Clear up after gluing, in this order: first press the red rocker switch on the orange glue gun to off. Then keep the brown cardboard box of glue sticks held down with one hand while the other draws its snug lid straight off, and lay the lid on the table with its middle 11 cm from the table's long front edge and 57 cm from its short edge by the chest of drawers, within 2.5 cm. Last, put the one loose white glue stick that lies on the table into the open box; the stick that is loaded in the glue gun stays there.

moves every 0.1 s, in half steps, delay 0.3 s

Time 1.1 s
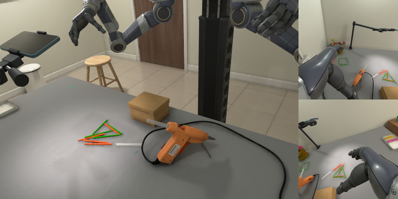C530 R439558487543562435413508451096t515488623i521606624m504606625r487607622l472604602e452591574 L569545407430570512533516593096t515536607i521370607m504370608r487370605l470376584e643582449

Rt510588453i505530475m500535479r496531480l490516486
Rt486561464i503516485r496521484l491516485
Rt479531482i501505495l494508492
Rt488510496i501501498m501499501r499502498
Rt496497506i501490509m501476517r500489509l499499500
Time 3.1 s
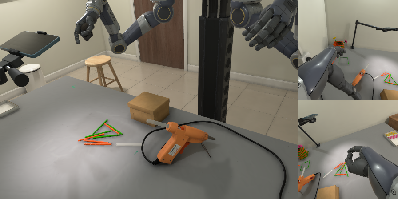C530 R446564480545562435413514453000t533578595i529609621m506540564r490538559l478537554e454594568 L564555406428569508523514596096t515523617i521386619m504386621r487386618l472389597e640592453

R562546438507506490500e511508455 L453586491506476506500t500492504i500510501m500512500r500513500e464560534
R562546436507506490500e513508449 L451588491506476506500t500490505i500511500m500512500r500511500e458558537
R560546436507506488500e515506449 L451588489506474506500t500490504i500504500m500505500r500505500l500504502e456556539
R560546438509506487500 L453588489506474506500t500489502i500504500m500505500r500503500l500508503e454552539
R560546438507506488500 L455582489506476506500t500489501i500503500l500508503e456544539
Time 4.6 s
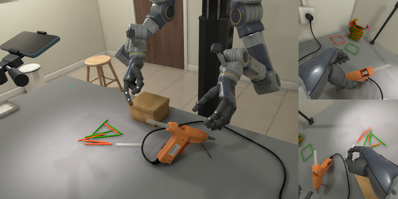C530 R496602427555560441418551475000t533578595i529609621m506540564r490538559l478537554e472597528 L536604397423560478473500596067t515495624i521413625m504413625r487412622l472411609e619621473

R551538447505506490500e539482456 L500498502
R540530460506504492500e534484464
R527518474504504494500
R513508487
hold
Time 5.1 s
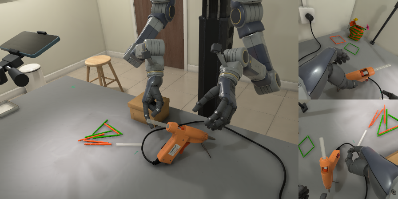C530 R512614411558558442423561484000t533578595i529609621m506540564r490538559l478537554e483593515 L536605397423560478473500596066t515494625i521413625m504413625r487412622l472411609e619621473

R500498502
hold
hold
hold
hold
R498498504 L500498504
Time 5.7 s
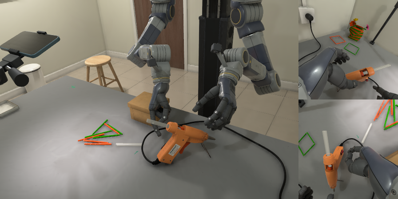C530 R515616408558557442423563485000t533578595i529609621m506540564r490538559l478537554e485593514 L536604397423560479473500596066t515494625i521413625m504413625r487412622l472411609e619621473

hold
R498498504
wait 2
R500500502 L494504502
R500504502 L488514501
R500510502 L482526499500502500500
R500516500 L476534497
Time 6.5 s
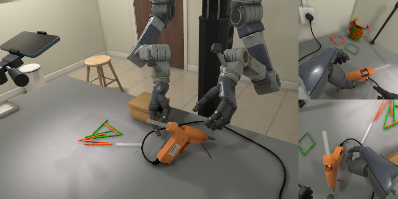C530 R515616408558557442423563485000t533578595i529609621m506540564r490538559l478537554e485593514 L536605397423560478473500596066t515494625i521413625m504413625r487412622l472411609e619621473

R500518500 L472536496
R500520500 L470536496
R500518500 L472530496
R500516500 L478524497
R500512500 L484514499
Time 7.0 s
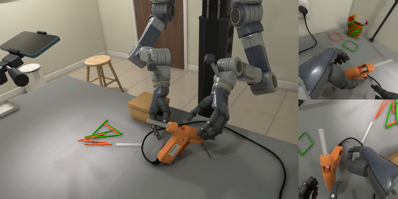C530 R515620408558557442424563485000t533578595i529609621m506540564r490538559l478537554e486594514 L529614395423560479474500597066t515494625i521413625m504413625r487412622l472411609e616623475

R502506502 L490508499
R502502502
L498500502
hold
Lt500497500i500504500m500504500r500504500l500503500
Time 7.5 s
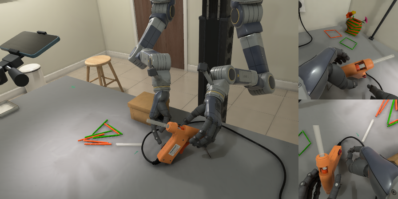C530 R515624407558557442424563485000t533578595i529609621m506540564r490538559l478537554e486595515 L525618394423560479474500597066t515494625i521413625m504413625r487412622l472411609e614623474

Lt500489500i500512500m500512500r500512500l500511500
Lt500489500i500512500m500512500r500512500l500511500
Lt500489500i500512500m500512500r500512500l500510499
Lt500490500i500512500m500512500r500512500l500511500
Lt500490500i500512500m500512500r500512500l500512500
